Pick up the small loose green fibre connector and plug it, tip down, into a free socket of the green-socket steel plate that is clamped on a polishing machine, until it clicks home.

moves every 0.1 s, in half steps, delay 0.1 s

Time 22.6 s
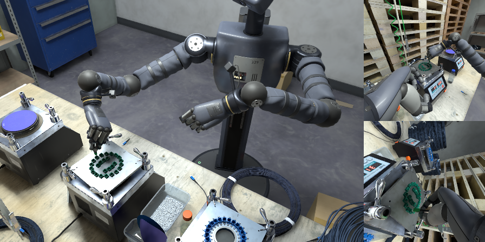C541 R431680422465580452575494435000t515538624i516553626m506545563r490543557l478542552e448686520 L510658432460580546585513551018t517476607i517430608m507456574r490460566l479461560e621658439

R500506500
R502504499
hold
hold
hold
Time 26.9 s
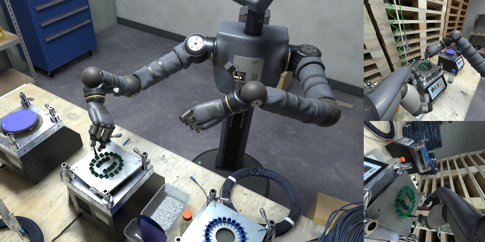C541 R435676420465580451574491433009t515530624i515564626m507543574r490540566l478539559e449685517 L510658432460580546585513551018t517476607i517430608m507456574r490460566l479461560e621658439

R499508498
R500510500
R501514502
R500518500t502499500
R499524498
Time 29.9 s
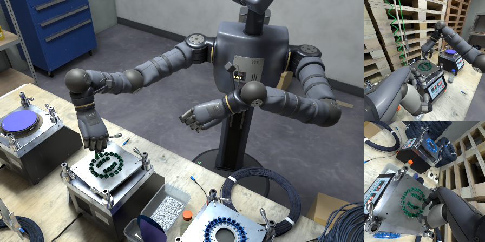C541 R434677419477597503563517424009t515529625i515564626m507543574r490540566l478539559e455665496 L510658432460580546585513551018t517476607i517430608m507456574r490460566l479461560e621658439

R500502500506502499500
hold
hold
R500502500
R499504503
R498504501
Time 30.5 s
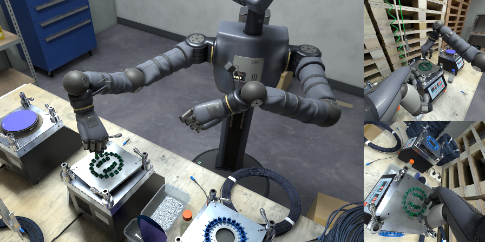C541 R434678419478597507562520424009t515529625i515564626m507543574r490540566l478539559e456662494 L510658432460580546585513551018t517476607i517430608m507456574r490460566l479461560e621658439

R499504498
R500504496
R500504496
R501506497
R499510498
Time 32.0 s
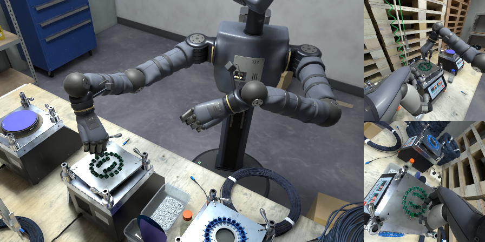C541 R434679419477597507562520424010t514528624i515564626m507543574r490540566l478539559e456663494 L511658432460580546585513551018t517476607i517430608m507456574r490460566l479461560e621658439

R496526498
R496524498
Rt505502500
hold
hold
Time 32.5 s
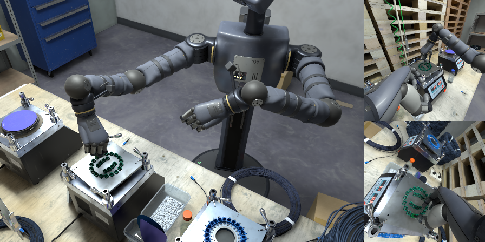C541 R434680419477597507562520424010t514529625i515564626m507543574r490540566l478539559e456664494 L511658432460580546585513551018t517476607i517430608m507456574r490460566l479461560e621658439

R496520500
R495524499t505502500
R495528499
R496532498
hold
Rt506502500
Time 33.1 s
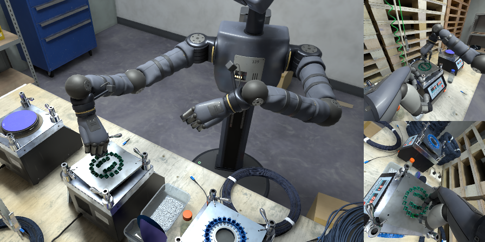C541 R434681419477597506562520424010t514529624i515564626m507543574r490540566l478539559e456664494 L511658433460580546585513551018t517476607i517430608m507456574r490460566l479461560e621658439

hold
Rt507502501
Rt507503501
R495520499
R497510499t508503500
R499496498
R502486499
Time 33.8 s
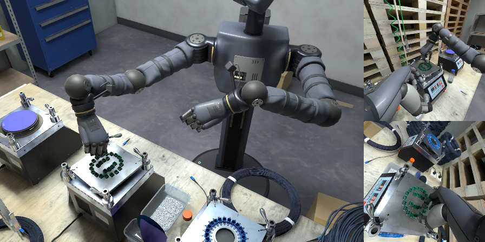C541 R434680419477597507562521424009t516530625i515564626m507543574r490540566l478539559e456664494 L511658432460580546585513551018t517476607i517430608m507456574r490460566l479461560e621658439

R503486501
R503490501t498500500
Rt495498500
Rt495498500
R501496502t496495500i499503500
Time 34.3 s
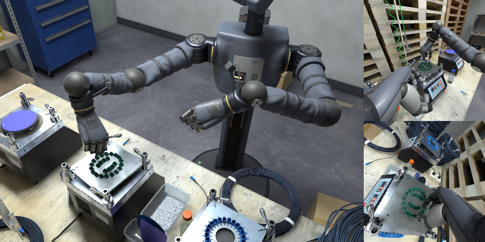C541 R434678419478597507562520424009t518530625i515564626m507543574r490540566l478539559e457662493 L510658432460580546585513551018t517476607i517430608m507456574r490460566l479461560e621658439

R507472512492496502500t498489500i500511500
R514448524482494505500
R522444538474494508500t500493500
R530450548471492510500
R531462549474492508500
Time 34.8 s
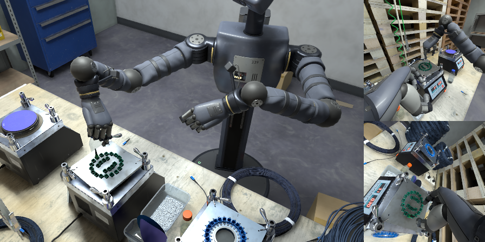C541 R438668424473596492565512425025t515519625i515575626m507543574r490540566l478539559e453666499 L510658432460580546585513551018t517476607i517430608m507456574r490460566l479461560e621658439

R528472544480494505500
R520484530488496502500
R513492518
R506496506498498501500
R503498501
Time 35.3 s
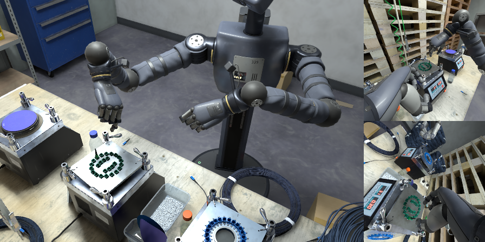C541 R443662432470593478567505426026t515519625i515575626m507543574r490540566l478539559e448673510 L510658432460580546585513551018t517476607i517430608m507456574r490460566l479461560e621658439

hold
hold
hold
R500500500
hold
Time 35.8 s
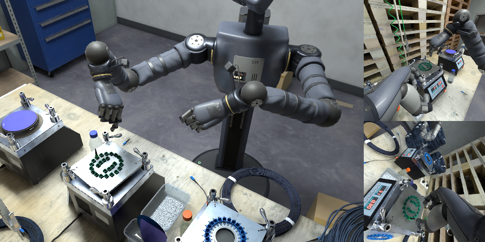C541 R443662432469593478568505427026t515519625i515575626m507543574r490540566l478539559e448673510 L510658432460580546585513551018t517476607i517430608m507456574r490460566l479461560e621658439

hold
hold
hold
hold
hold
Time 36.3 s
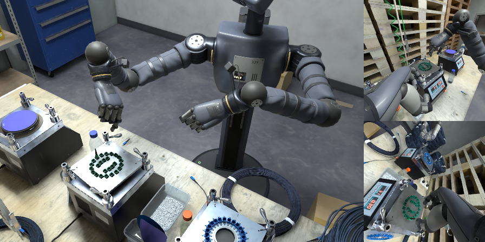C541 R443662432469593478568505427026t515519625i515575626m507543574r490540566l478539559e448673510 L510658432460580546585513551018t517476607i517430608m507456574r490460566l479461560e621658439

done
